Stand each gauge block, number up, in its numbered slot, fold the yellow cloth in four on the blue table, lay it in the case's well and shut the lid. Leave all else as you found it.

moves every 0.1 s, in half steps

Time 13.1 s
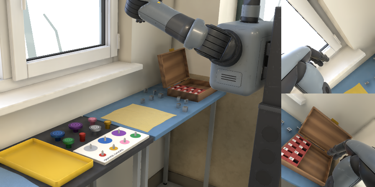C518 R617588730500600500421500561096t517487622i529606624m506607625r482607621e694581660 L515545673501600500579499438096t517513622i529394623m506393625r482393621e499520579

hold
B500500502
B499500508
B497500516
B495500525
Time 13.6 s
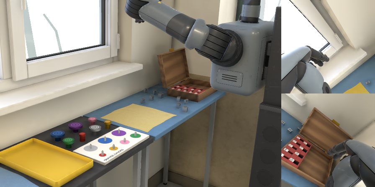C518 R614588730500600500420500559096t517487622i529606624m506607625r482607621e693581662 L513545671501600500580499440096t517513622i529394623m506393625r482393621e499520576

L498498496 B494500532
R497498498 B493500539
B492500546
B491500552
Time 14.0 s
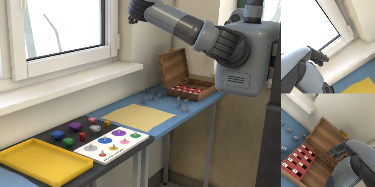C518 R601588728500600500414500552096t517487622i529606624m506607625r482607621e685581669 L507545660501600500585499448096t517513622i529394623m506393625r482393621e503520561

L499500497 B490499558
B488499563
B487499568
B487499571
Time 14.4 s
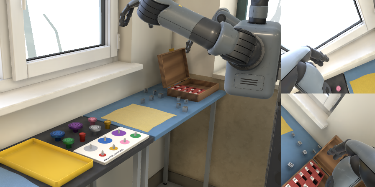C518 R575588720500600500405500533096t517487622i529606624m506607625r482607621e671581679 L497545633501600500594499467096t517513622i529394623m506393625r482393621e512520538

R500500500 B487499576
B486499579
R498500499 B485499581
B485499582
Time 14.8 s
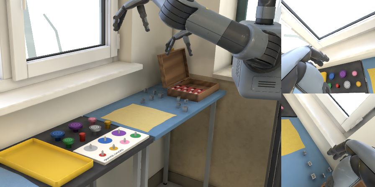C518 R548588705500600500400500509096t517487622i529606624m506607625r482607621e651581687 L493545602501600501599499490096t517513622i529394623m506393625r482393621e530520513

B485499583
B485499583
L500500500 B485499582
B485499580
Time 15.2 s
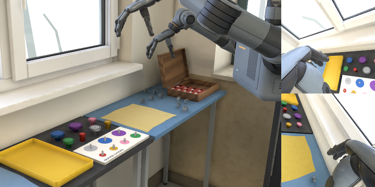C518 R524588681500600500401500484096t517487622i529606624m506607625r482607621e628581690 L497545568501600501599499515096t517513622i529394623m506393625r482393621e555520491

B486499578
B487499575
B487499571
B488499566
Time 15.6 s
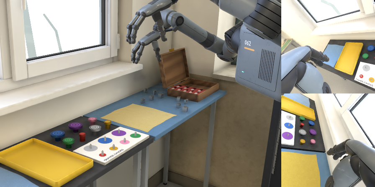C518 R508588656500600500408500462096t517487622i529606624m506607625r482607621e607581688 L507545539501600501593499537096t517513622i529394623m506393625r482393621e581520478

B489499561
B490499555
R502500501 B491499548
R501500503 L499500502 B492499542
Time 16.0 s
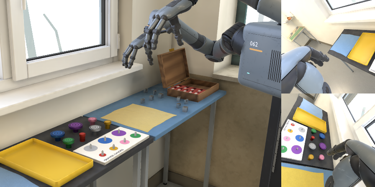C518 R501588634500600500416500447096t517487622i529606623m506607625r482607621e592581684 L520545519500600501585499553096t517513622i529394623m506393625r482393621e603520472

B493499535
B495499528
L499500502 B496499520
R500500500 B498499513
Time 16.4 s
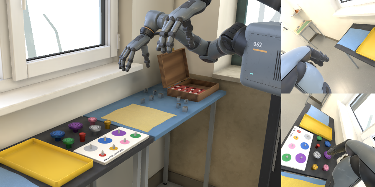C518 R498588623500600500421500439096t517487622i529606623m506607625r482607621e585581680 L528545510500600501580499560096t517513622i529394623m506393625r482393621e615520470

R501500503 L499500502
B497500495
B492500484
B486500470
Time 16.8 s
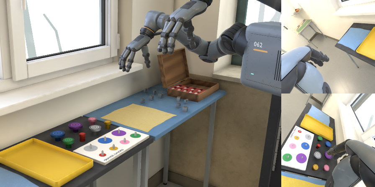C518 R499588625500600500420500440096t517487622i529606623m506607625r482607621e587581682 L528546511500600501580499560096t517513622i529394623m506393625r482393621e615520472

R505498506 L504496508 B481500456
B476501444
L501498506 B472501435
R502500504 B469502428
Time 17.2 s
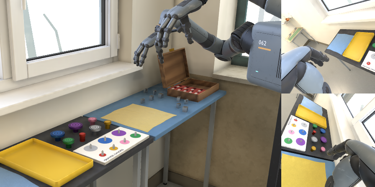C518 R516588652500600500412500452096t517487622i529606623m506607625r482607621e612581694 L528546536501600501588499547096t517513622i529394623m506393625r482393621e608520483

B466502423
B464503420
B464503420
B465503421
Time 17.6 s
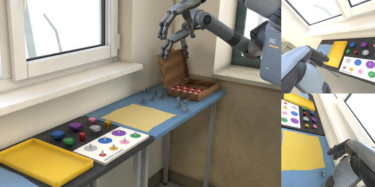C518 R550588687500600500404500473096t517487622i529606623m506607625r482607621e652581706 L534545571501600501597499526096t517513622i529394623m506393625r482393621e600520502

B467503426
B469503432
B472502441
B477502452
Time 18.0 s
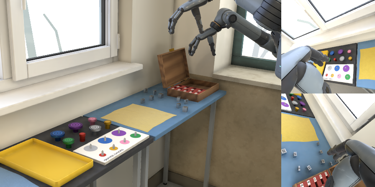C518 R586588712499600500400499494096t517487622i529606623m506607625r482607621e690581709 L547545602501600500600499505096t517513622i529394623m506393625r482393621e596520520

R498498496 B482502463
L496502495 B487501474
R495500497 B493501488
R493500495 L496502495 B500501495
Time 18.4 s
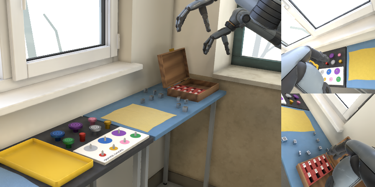C518 R603587719499600500400499503096t517487622i529606623m506607625r482607621e706581708 L554545613501600500600499497096t517513622i529394623m506393625r482393621e596520527

B506501490
L494502498 B511501477
R499502504 B517500462
L500500507 B522500449
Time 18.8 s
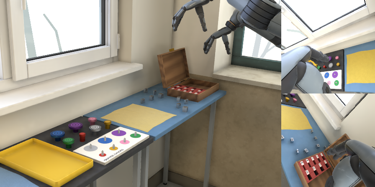C518 R605587723500600500400500508096t517487622i529606623m506607625r482607621e707581707 L550545620501600501600499491096t517513622i529394623m506393625r482393621e588520532

B526499440
B530499432
R500500500 B533498426
L499500502 B535498422
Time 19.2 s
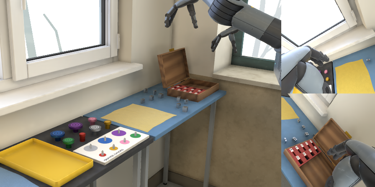C518 R618587738500600500404500527096t517487622i529606623m506607625r482607621e716581703 L545545647501600501596499473096t517513622i529394623m506393625r482393621e566520553

B536498419
R503502502 B536497419
B535497420
B534497426
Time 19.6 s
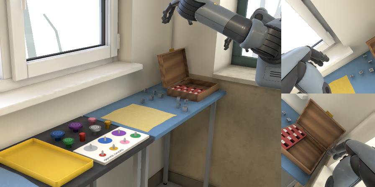C518 R639588752500600500413500549096t517487622i529606623m506607625r482607621e725581694 L546545681501600500587499451096t517513622i529394623m506393625r482393621e544520585

B531498435
R498498499 B526498443
B522498452
L503498495 B517499464
